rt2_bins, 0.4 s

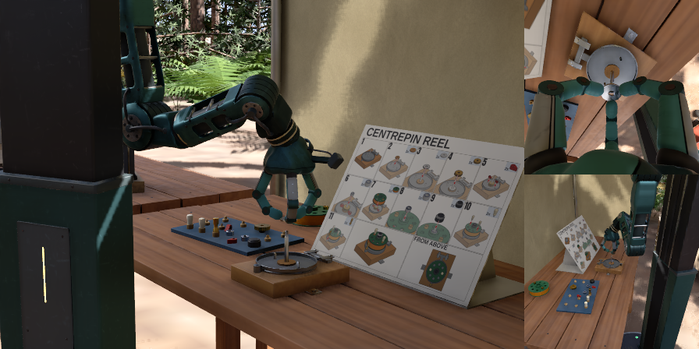R 104 -341 118, 0 0 -100, -88 48 0, 25, tips 0 -21 136, 18 11 137, -17 10 137. Base. Camera -1225 -934 477, 88 43 -18, 44 -90 1

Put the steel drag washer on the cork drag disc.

0 127 130 117 128 128 128 237 128 128 128 128 128 128 128 128 128 128 128 128
